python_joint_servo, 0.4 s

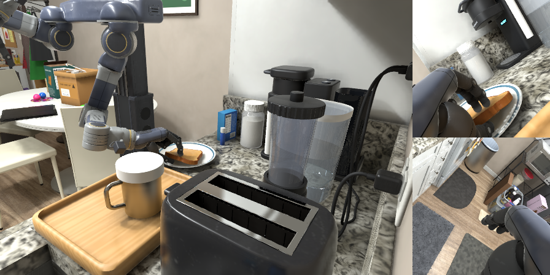R joints 4 114 -80 95 -102 99 -90, 423 65 303, 0 0 -100, 100 0 0, 96, tips 15 -12 123, 21 106 124, 4 106 125, -13 107 122, -28 104 102. L joints -47 24 103 99 81 93 -85, 122 487 35, -50 37 -78, 73 -30 -62, 20, tips 15 -30 124, 24 -64 125, 6 -65 125, -10 -41 64, -21 -38 58. Torso joints 657. Camera 677 1014 400, -75 -55 -37, -60 80 2
right.servo_j([0.061, 1.996, -1.396, 1.660, -1.779, 1.724, -1.570])
right.gripper.move(0.096)
right.move_thumb(0.015, -0.012, 0.123)
right.move_index(0.021, 0.106, 0.124)
right.move_middle(0.004, 0.106, 0.125)
right.move_ring(-0.013, 0.107, 0.122)
right.move_little(-0.028, 0.104, 0.102)
left.servo_j([-0.822, 0.419, 1.799, 1.733, 1.417, 1.619, -1.488])
left.gripper.move(0.020)
left.move_thumb(0.015, -0.030, 0.124)
left.move_index(0.024, -0.064, 0.125)
left.move_middle(0.006, -0.065, 0.125)
left.move_ring(-0.010, -0.041, 0.064)
left.move_little(-0.021, -0.038, 0.058)
torso.move(0.657)

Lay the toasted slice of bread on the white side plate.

right.servo_j([0.062, 1.995, -1.396, 1.662, -1.780, 1.724, -1.569])
left.servo_j([-0.665, 0.444, 1.605, 1.757, 1.372, 1.646, -1.580])
left.gripper.move(0.038)
left.move_thumb(0.015, -0.018, 0.124)
left.move_index(0.024, -0.072, 0.126)
left.move_middle(0.006, -0.071, 0.125)
left.move_ring(-0.010, -0.040, 0.066)
left.move_little(-0.021, -0.038, 0.059)
